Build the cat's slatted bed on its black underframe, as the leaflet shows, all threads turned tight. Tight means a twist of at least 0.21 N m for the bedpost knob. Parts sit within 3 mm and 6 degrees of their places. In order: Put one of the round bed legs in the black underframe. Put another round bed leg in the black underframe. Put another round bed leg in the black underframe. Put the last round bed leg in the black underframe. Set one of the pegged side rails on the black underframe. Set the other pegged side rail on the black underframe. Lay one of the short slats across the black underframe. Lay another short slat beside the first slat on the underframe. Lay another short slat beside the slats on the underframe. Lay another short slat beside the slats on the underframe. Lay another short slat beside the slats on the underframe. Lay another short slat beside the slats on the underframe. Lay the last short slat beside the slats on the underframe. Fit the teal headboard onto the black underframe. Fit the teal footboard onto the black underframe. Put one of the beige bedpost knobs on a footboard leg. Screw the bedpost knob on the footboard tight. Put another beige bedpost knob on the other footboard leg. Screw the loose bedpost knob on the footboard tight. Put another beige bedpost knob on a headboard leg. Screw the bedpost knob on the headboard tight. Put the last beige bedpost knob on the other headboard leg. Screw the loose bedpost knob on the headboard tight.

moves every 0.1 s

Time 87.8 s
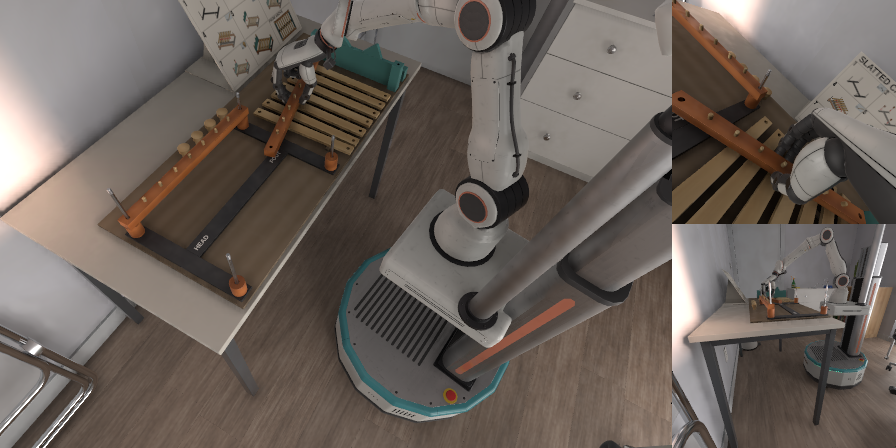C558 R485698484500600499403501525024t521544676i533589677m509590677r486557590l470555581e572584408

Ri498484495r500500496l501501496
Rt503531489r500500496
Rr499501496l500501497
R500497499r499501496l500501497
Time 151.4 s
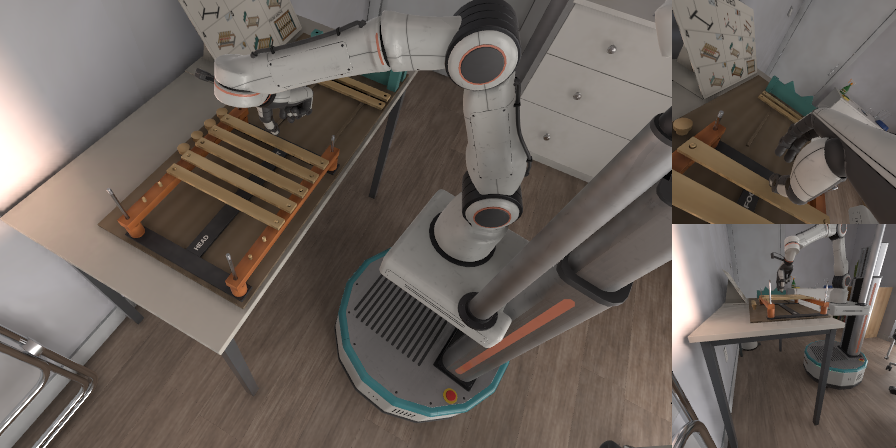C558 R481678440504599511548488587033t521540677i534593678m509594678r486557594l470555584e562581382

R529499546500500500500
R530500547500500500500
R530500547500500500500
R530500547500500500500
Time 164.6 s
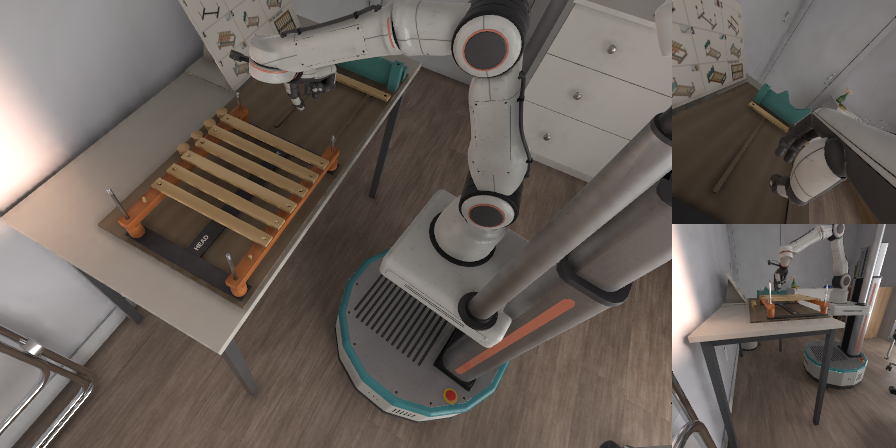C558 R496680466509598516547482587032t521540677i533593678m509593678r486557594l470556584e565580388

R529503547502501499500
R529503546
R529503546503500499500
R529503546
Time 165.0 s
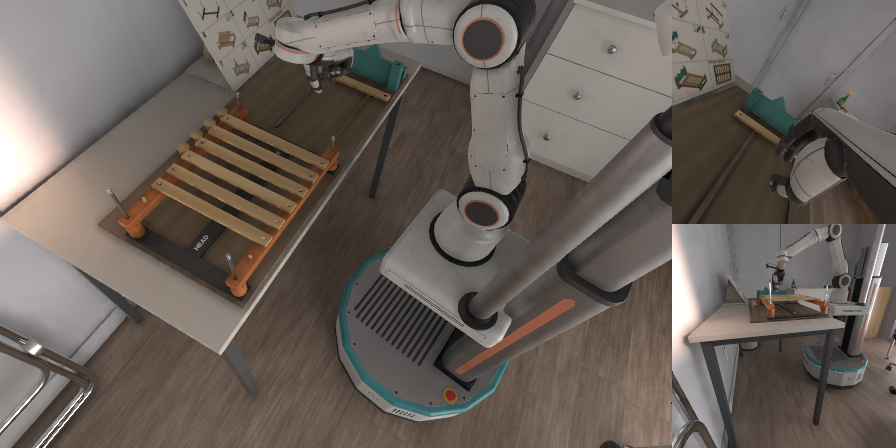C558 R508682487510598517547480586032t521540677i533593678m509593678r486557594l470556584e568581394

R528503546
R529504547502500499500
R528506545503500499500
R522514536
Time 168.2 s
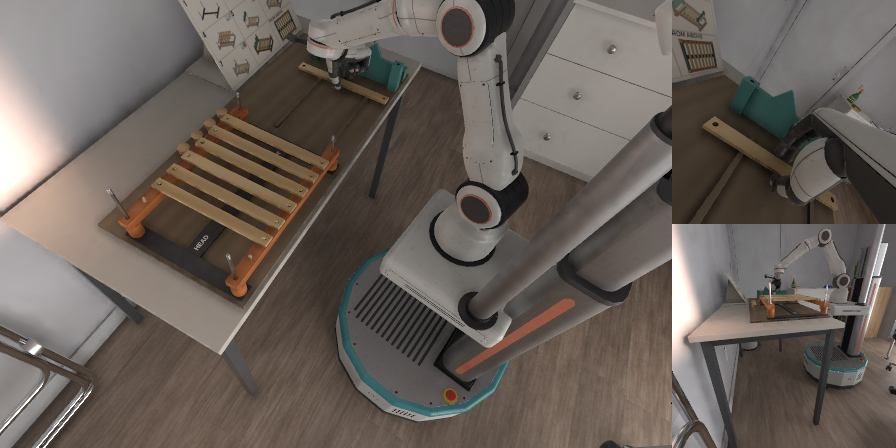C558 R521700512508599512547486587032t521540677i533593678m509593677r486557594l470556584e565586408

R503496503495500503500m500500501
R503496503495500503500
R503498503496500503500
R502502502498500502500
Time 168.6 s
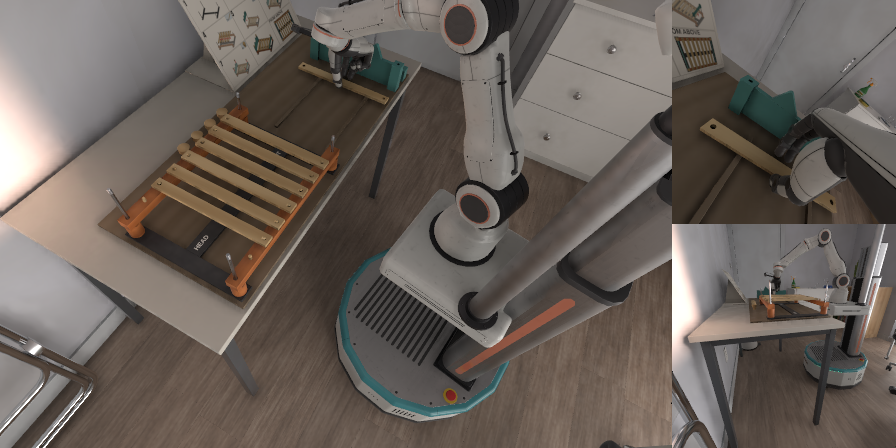C558 R522699513503600505548494587033t521540677i533593678m509593678r486557594l470556584e567586409

R501506500499500501500t500503500i500496500m500496500
R501505499t500505500i500494500m500494500
R501502499i500494500m500494500
Rt500499500i500497500m500498500
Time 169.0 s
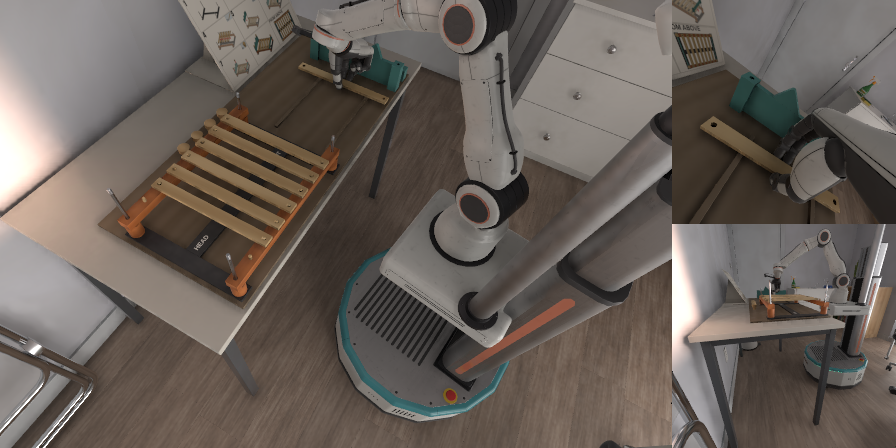C558 R522701513503600505548494588026t521542677i533588679m509588679r486557594l470556584e567587410

Rt501512497i499494498m500494497r500500498l500500499
Rt502526492i498489496m499489495r500500496l500500496
Rt504536487i498484494m499485493r500500496l501501496
Rr500500496l501501496
Ri498483494m499484493r500500496l501501497
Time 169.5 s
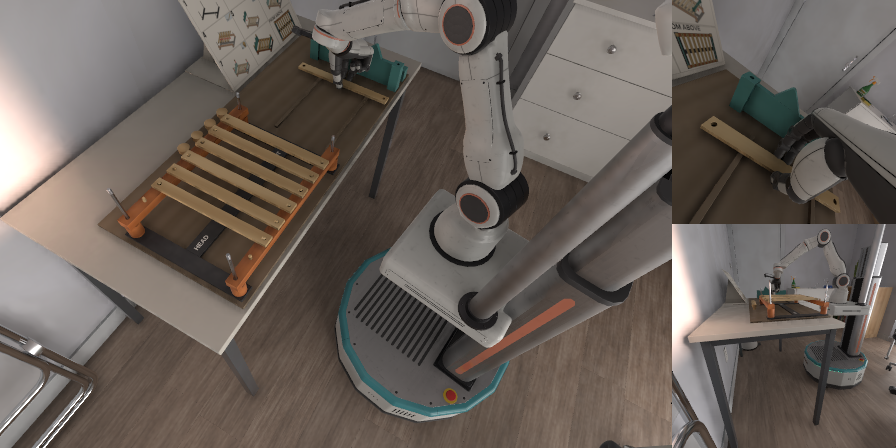C558 R522701513503600505548494588022t521544676i534587678m509587678r486557589l470557580e566587410

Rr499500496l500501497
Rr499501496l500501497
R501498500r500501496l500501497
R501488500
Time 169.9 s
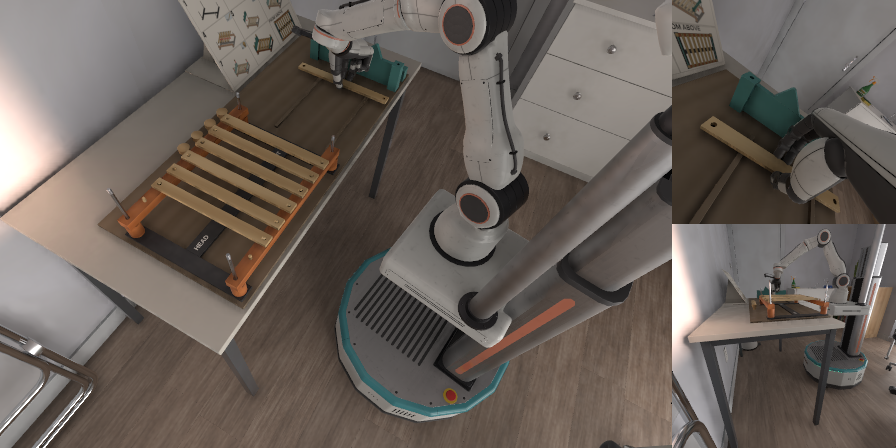C558 R522701513503600505548494588022t521544676i534587678m509587678r486558584l469558576e567587410

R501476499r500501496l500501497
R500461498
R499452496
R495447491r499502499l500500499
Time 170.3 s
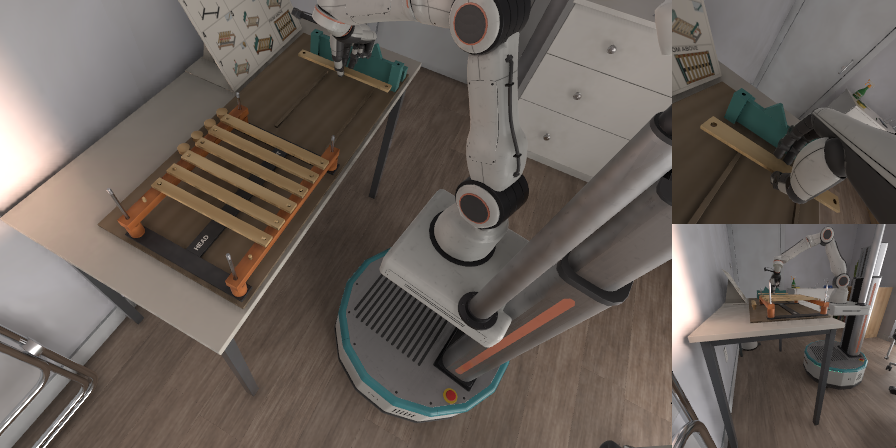C558 R522686513503600505548494588008t522553674i533581676m508584677r486558581l469559573e570583405

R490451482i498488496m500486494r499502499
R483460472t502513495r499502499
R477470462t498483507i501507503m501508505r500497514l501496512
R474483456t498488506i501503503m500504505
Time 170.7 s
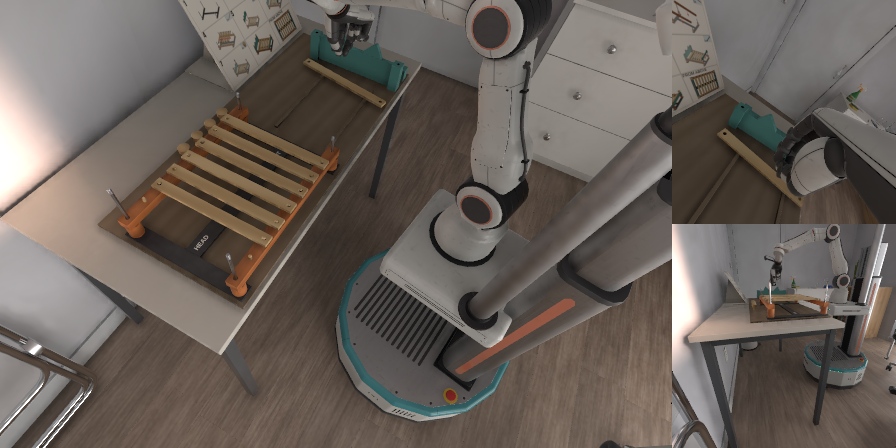C558 R515669501503600506548494587000t523563671i533578676m509575674r486559583l469557575e574579397

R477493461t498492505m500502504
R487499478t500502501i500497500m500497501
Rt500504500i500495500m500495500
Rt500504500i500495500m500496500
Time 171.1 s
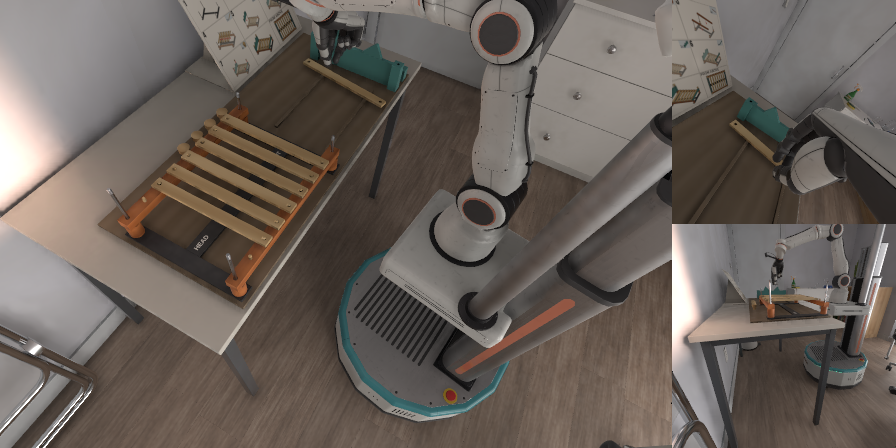C558 R510667491503600506548493587000t521556676i533578678m509576678r486557594l469555584e574578393

Rt500503500i500495500m500497500
R501499499500500500500t500503500
R501495500t500500501i500501500m500502500
R502490501t500492501i501509501m500509501
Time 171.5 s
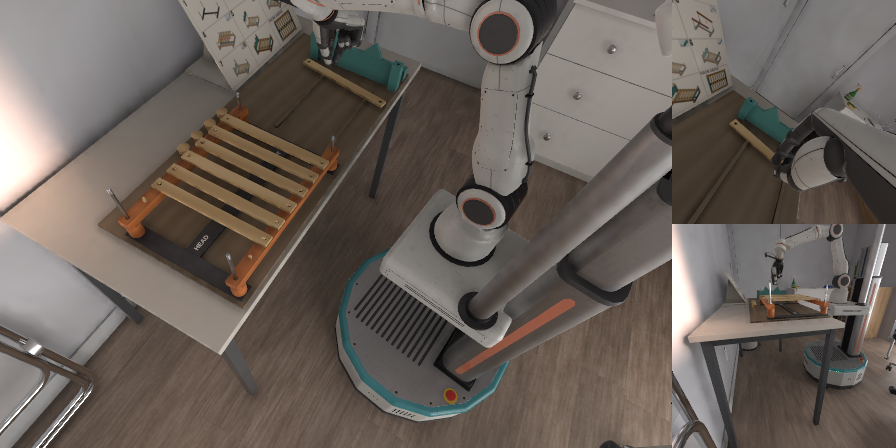C558 R510667491503600505548494587000t521558677i534574678m509574678r486557594l469555584e574578393

R504493505500501500500t500484500i501520502m500517500
R507504510500502500500t500484500i500516501m500516500
R511518517500504500500i499509499
R514528522500505501500t500495500
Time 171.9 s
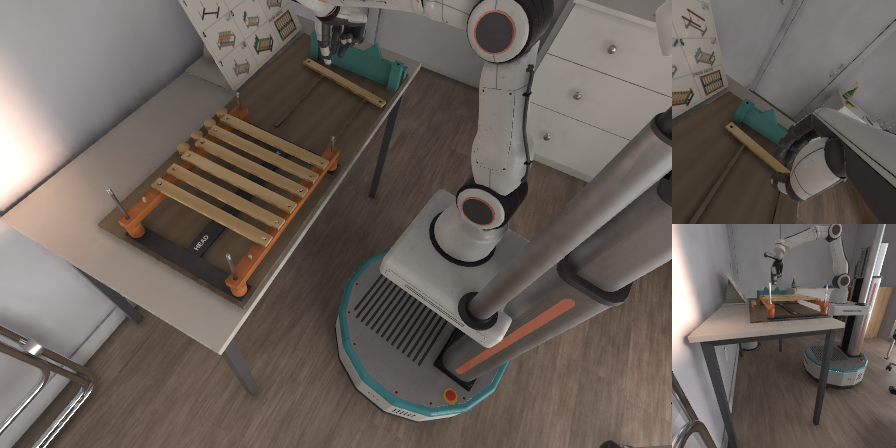C558 R512668496504600505551494586030t521541677i534592679m509592678r486557594l469555584e573579395

R517534526500505501500i500501499
R518537528501505500500
R519537528501506500500
R517534526501506500500
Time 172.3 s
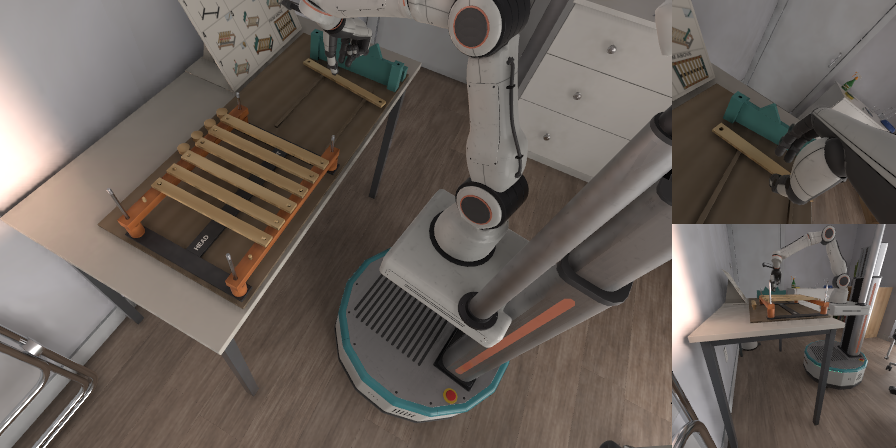C558 R519684507504600504558495582032t521540677i534593678m509593678r486557594l469555584e568584405

R514529520501504500500
R508523510501502500500
R504514504
R501506501
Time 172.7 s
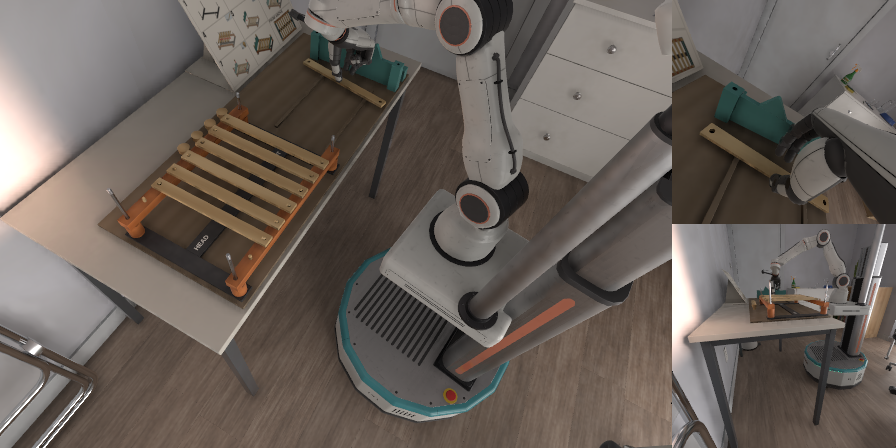C558 R522695514504600504561495579032t521540677i534593678m509593678r486557594l469555584e565588411

hold
hold
hold
R500506499
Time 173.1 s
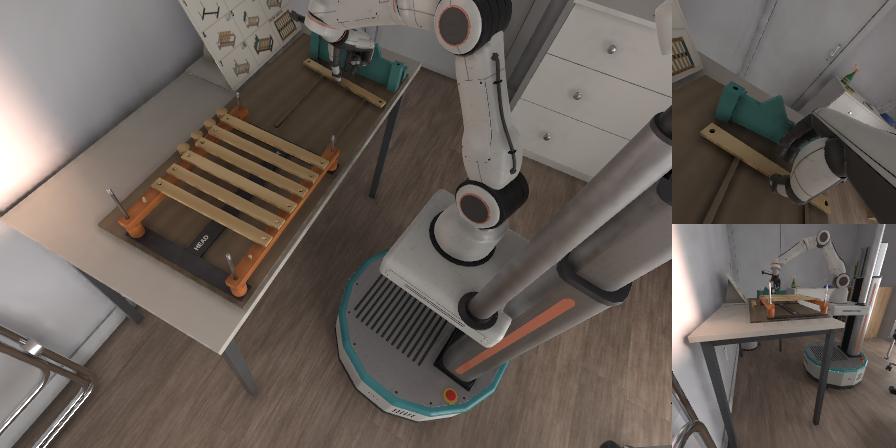C558 R522695514504600505561494579032t521540677i534593678m509593678r486557594l469555584e565588411

R500513500
R501515500
R501512500t500504500i500497500m500497500
R501507500t500507500i500495500m500494500
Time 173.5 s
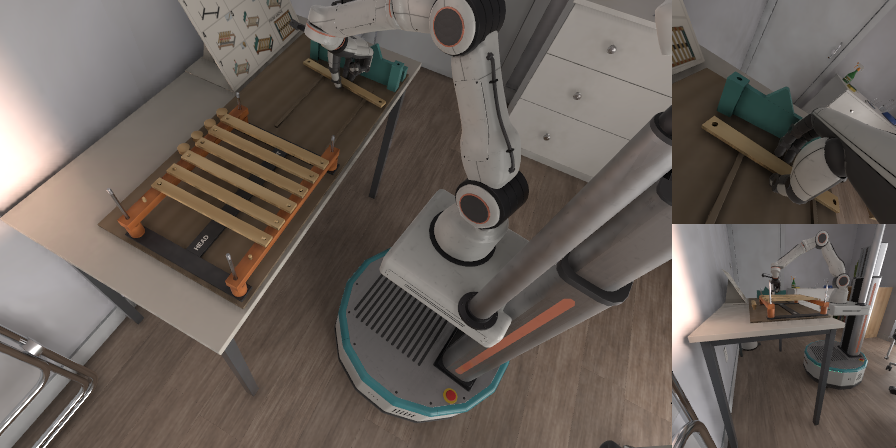C558 R522701514504600504561494579029t521542677i534592678m509591678r486557594l469555584e564589413

R501503500i500495500
Rt500501500i500495500m500499500
Rt501509497i499497499m500496498r500501499
R500500499t502522493i498491497m499490496r500501496l501501497
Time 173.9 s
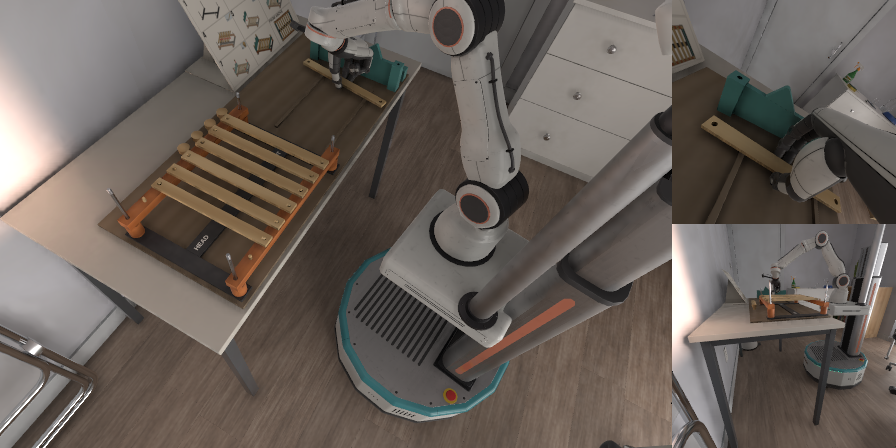C558 R523702514504600505561494579024t521544677i534589678m509589678r486557593l469555584e563590413

Rt503534488i498486495m499485493r500500496l501501496
Rt504535487i498484494m499483492r500500496
Ri498483494r500500496l501501496
Rm499483493r500501496
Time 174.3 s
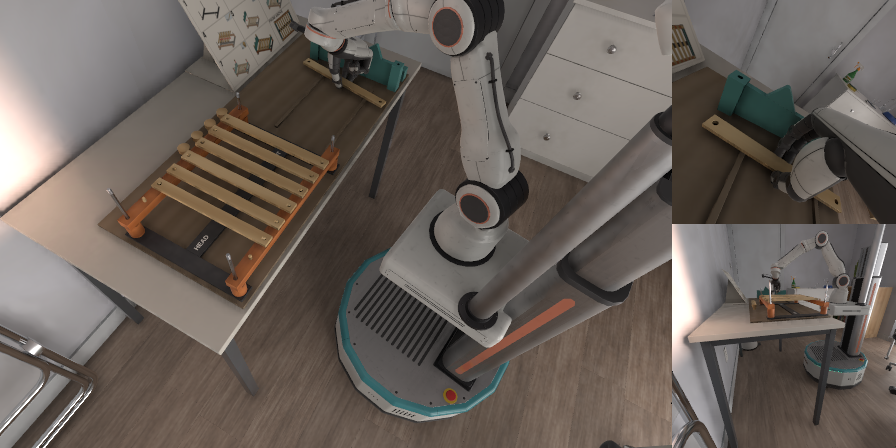C558 R522702514504600505561494579022t521545676i534588678m509588678r486557588l470557579e563590413

Rr500501496l501501497
R501497500r500501496l500501497
R501488499
R501475499r500501496l500501497
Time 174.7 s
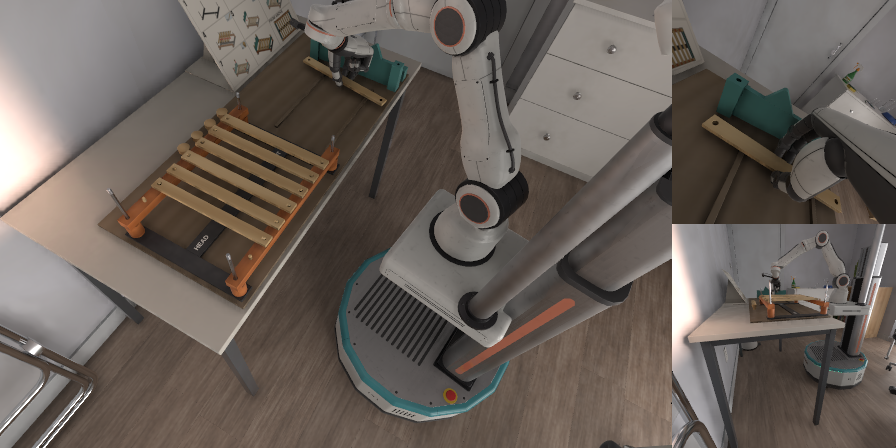C558 R523699514504600505561494579022t521545676i534588678m509588678r486558583l470558575e564589412

R500461499
R499452497r500501497l500501497
R495449490
R490451482r499502498
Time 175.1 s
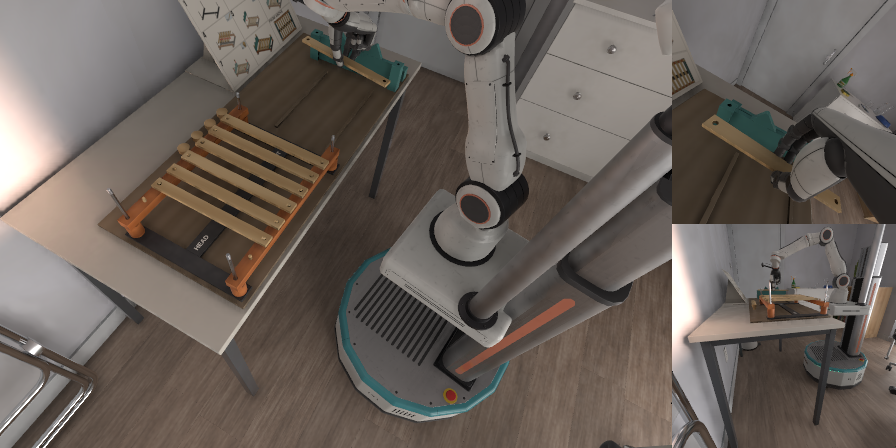C558 R521679511503600505561494579022t521545676i534588678m509588678r486559580l469559572e568585407

R483460471500499500500
R478470463
R474484456499499500500
R472492453499498500500
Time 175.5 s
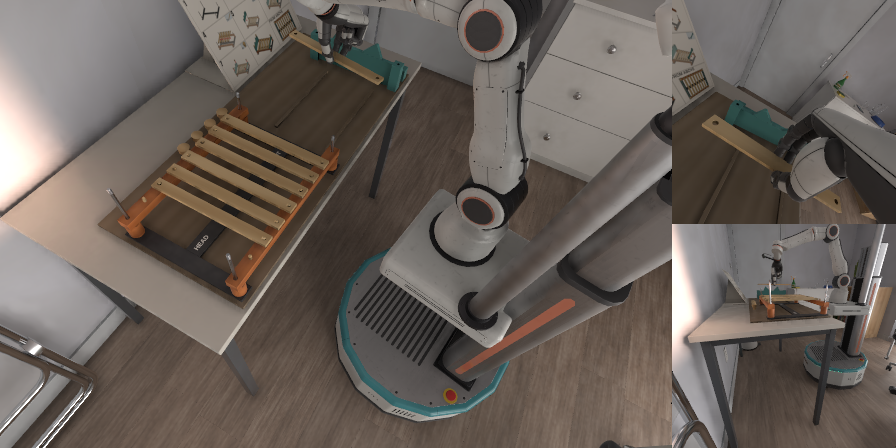C558 R511667495503600506560494580022t521545676i534588678m509588678r486560579l469559572e571581398

R472497452
R472499452499499500500
R472500453498499500500
R472500453498498500500
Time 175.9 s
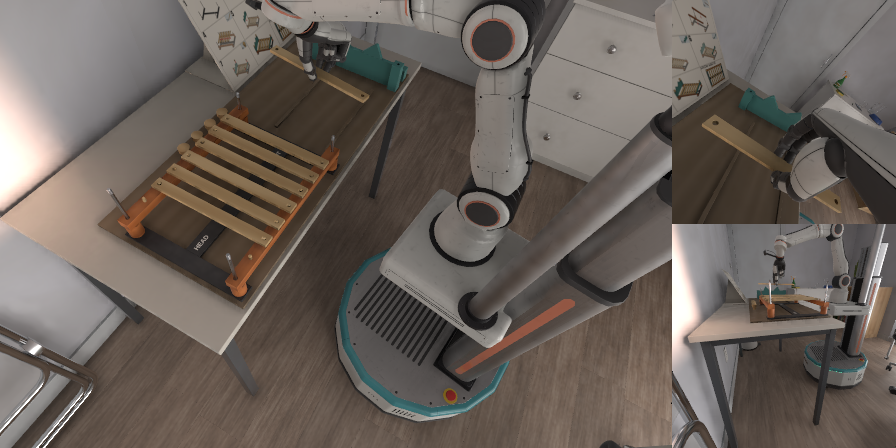C558 R500667474503600506558493581022t521545676i534588678m509588678r486560579l469559572e570579391

R472499453
R471499451499498500500
R471500452
R472500452498498500500
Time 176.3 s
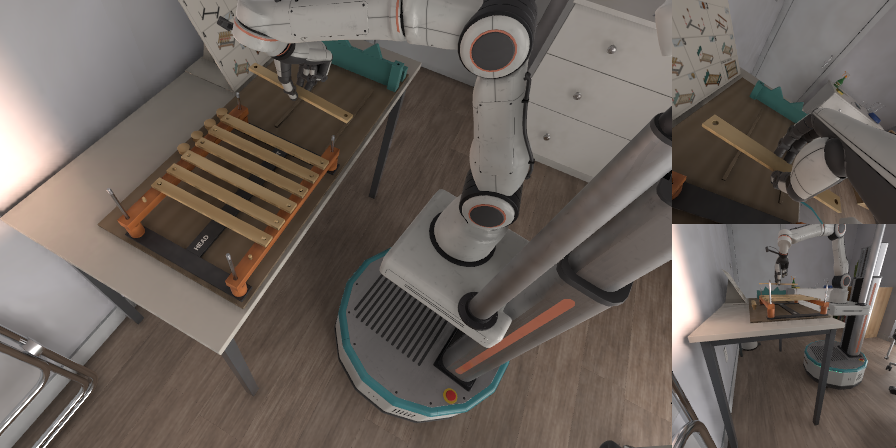C558 R488666453503600506556493582022t521545676i534588678m509588678r486560579l469559572e567579386

R472499453
R472499453499498500500
R472500453
R472500453498498501500
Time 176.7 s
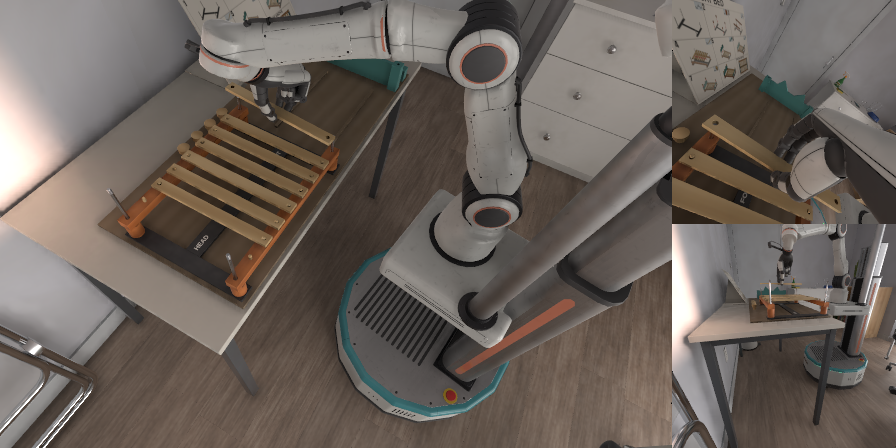C558 R477666432504600506554493584022t521545676i534588678m509588678r486560579l469559572e561581381

R472499454
R473499453499498500500
R473499453
R472499452
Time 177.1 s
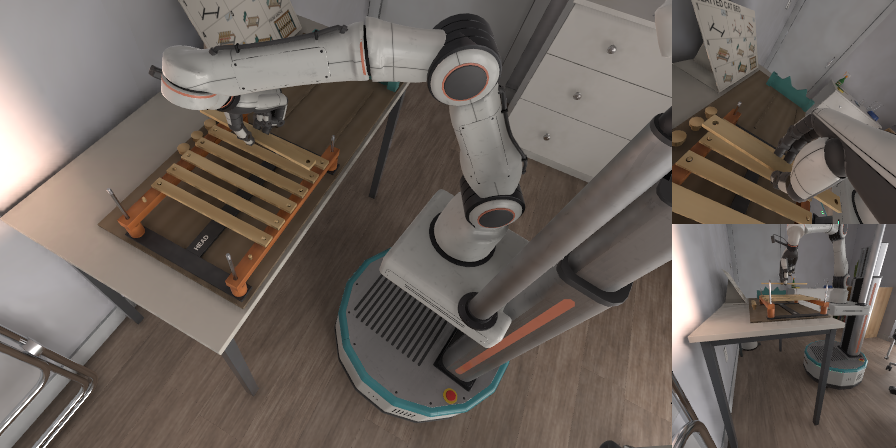C558 R465665412504600506553493585022t521545676i534588678m509588678r486560579l469559572e553585376

R472499453499498501500
R472500453
R473499454499498501500
R472499453
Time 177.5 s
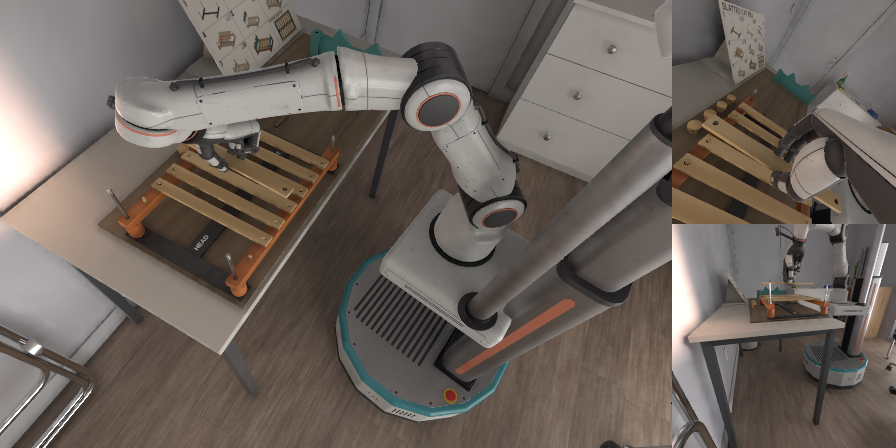C558 R453665391503600506551494586022t521545676i534588678m509588678r486560579l469559572e543592369

R472499454499498500500
R472500454499498500500
R473504455499498501500
R475510459
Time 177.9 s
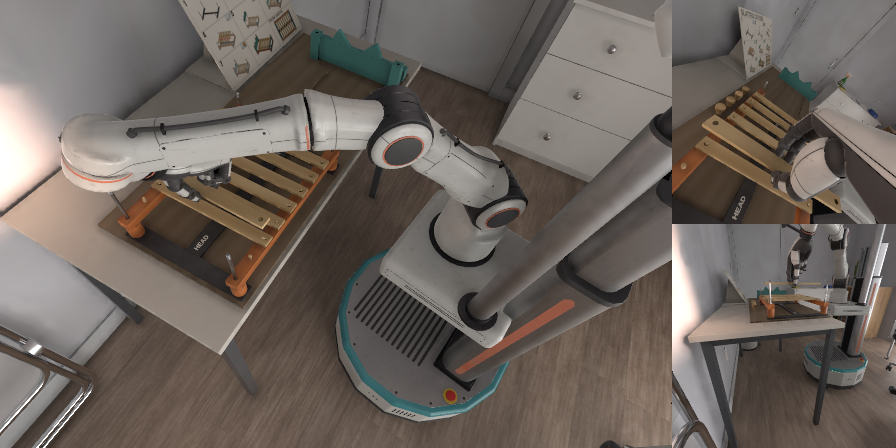C558 R442666371503600505549494587022t521545676i534588678m509588678r486560579l469559572e531604360

R480522468
R486532478
R492532489500499501500
R497525496
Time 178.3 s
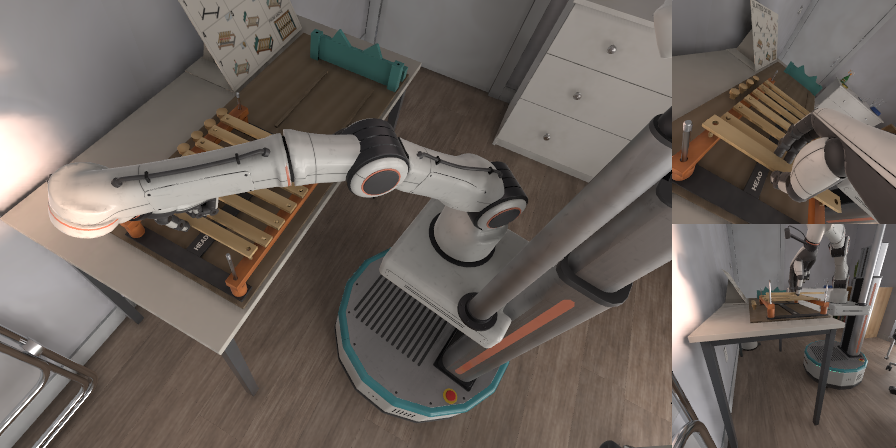C558 R437678362503600506548493588022t521545676i534588678m509588678r486560579l469559572e524616354

R500514501
hold
hold
hold
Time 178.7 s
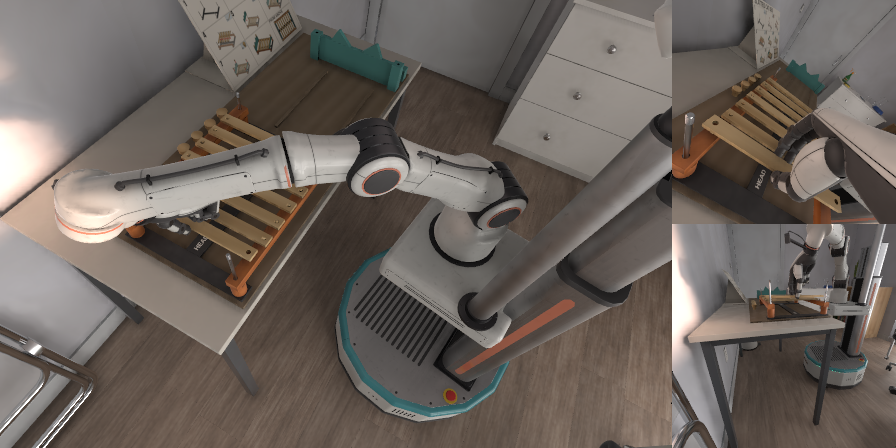C558 R437681362502600505548494588022t521545676i534588678m509588678r486560579l469559572e524616354

hold
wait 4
R503498501
hold
hold
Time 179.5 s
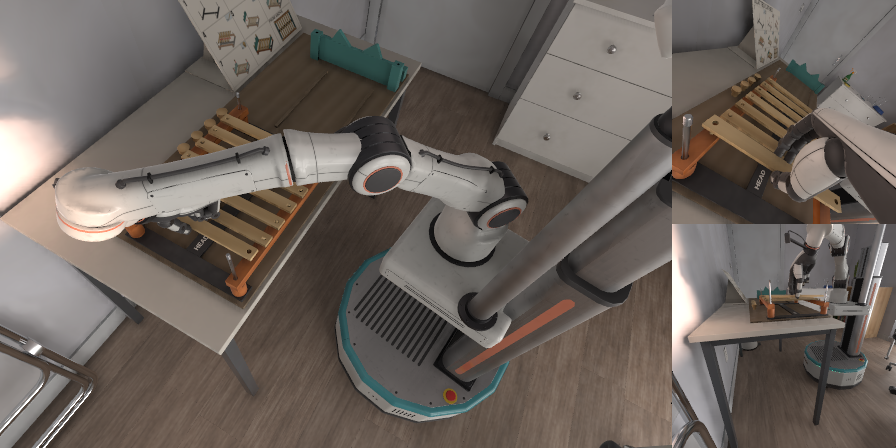C558 R437680362502600505548494588022t521545676i534588678m509588678r486560579l469559572e524615354

hold
R501504500
R501507500499500500500
R502508501
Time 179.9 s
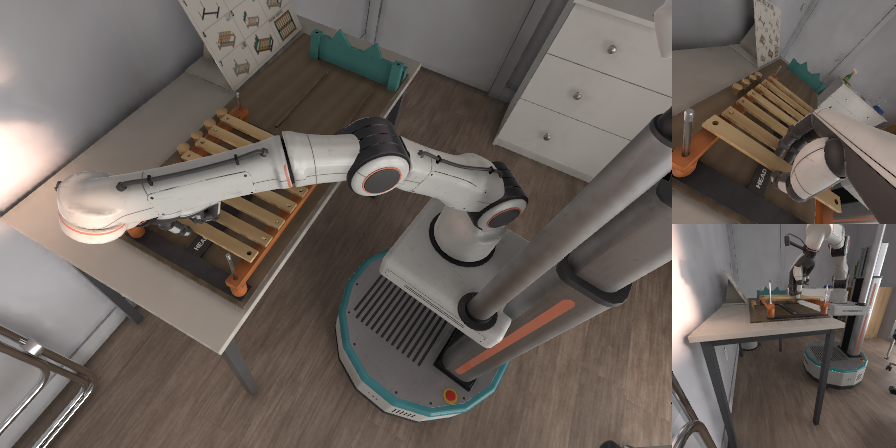C558 R437683362503600505548495588022t521545676i534588678m509588678r486560579l469559572e524615354

R502505501500501499500
R501503500502500499500
R500503499504500498500
R501502498505500497500
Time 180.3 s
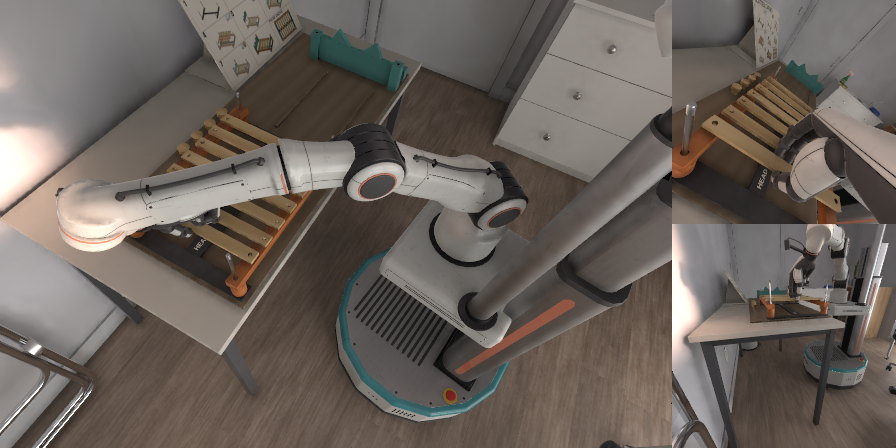C558 R437685362505600509548490587022t521545676i534588678m509588678r486560579l469559572e523618354

R501503498505500497500
R501502499505500498500
R501502499504500498500
hold
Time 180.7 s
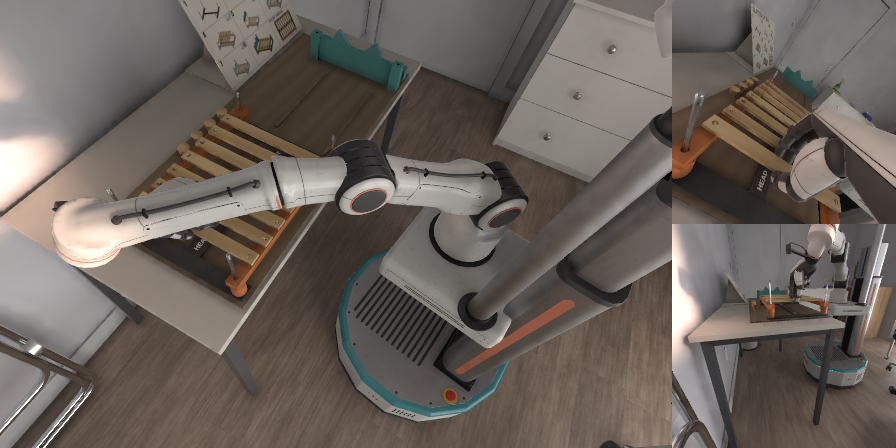C558 R437686362508599515548483586022t521545676i534588678m509588678r486560579l469559572e520624351

hold
hold
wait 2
R501499500t501518495i498491497m500492497
R501499499t500501500i500499500m500499500
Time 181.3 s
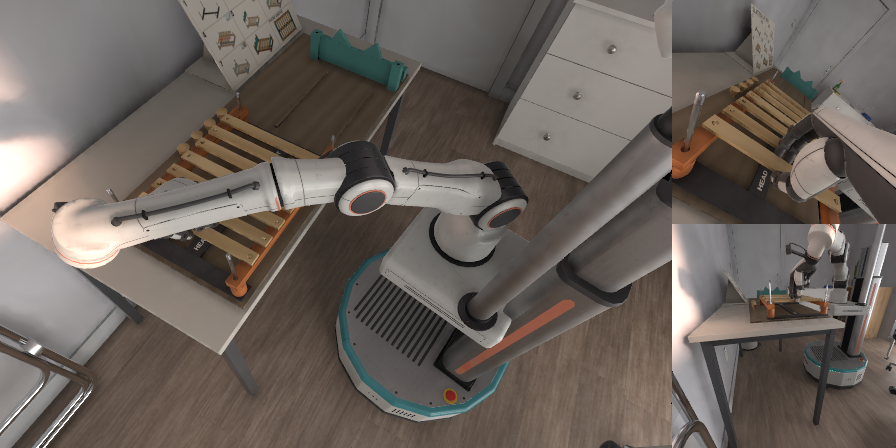C558 R437686362508599515547483586022t521545677i534588678m509588678r486560579l469559572e520625351

Rt500499500i500501500m500501500
Rt500499500i500501500m500501500
Rt500498500i500502500m500502500
Rt500498500i500502500m500502500
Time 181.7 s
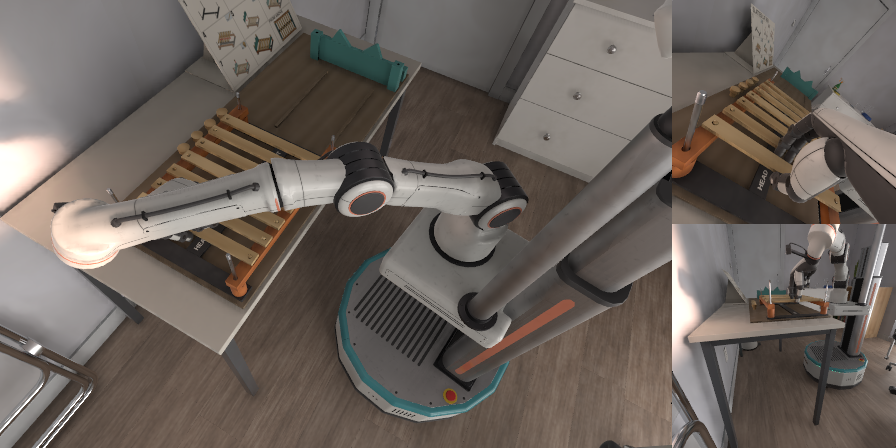C558 R437686362508599515548483586027t521543677i534591678m509591678r486560579l469559572e519626351

Rt500496499i500504499m500504499
Rt500496500i500503500m500502500r500499501l500499501
R502497501t500504500i499497500m500496500r500497515l501496513
R502490502t500505500i499496500m500495500r500497514
